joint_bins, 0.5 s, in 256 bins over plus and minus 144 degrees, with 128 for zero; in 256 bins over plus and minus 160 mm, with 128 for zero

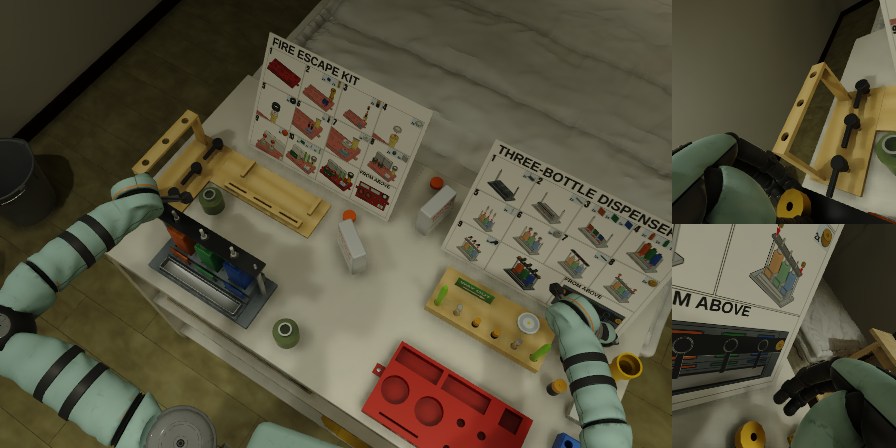R joints 90 42 -81 56 85 -98 129, 700 -279 48, 0 0 -100, 51 -86 0, 47, tips 12 9 105, 20 69 106, 5 69 106. L joints 97 120 -93 105 91 -78 97, 430 614 185, 1 2 -100, -50 -86 -2, 18, tips 13 -22 104, 20 -52 106, 5 -53 105. Torso joints 171. Base. Camera 158 -6 1192, 38 24 -89, 54 -84 0

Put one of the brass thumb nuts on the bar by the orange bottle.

126 126 128 125 125 132 127 91 128 133 128 128 122 128 128 122 128 129 128 131 127 131 124 126 78 128 142 131 129 120 130 128 119 131 128 128 128 128
